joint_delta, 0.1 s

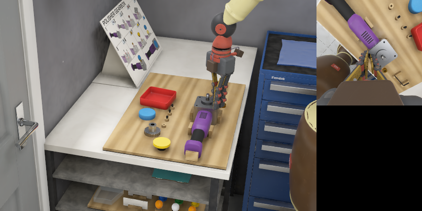R joints 8 2 34 109 0 35 -56, 468 -60 96, 0 0 -100, 75 -67 0, 6. Torso joints 258. Base. Camera 385 1549 943, 15 -87 -48, -98 -19 2

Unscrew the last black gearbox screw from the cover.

R497500501499494496507510 B500500500
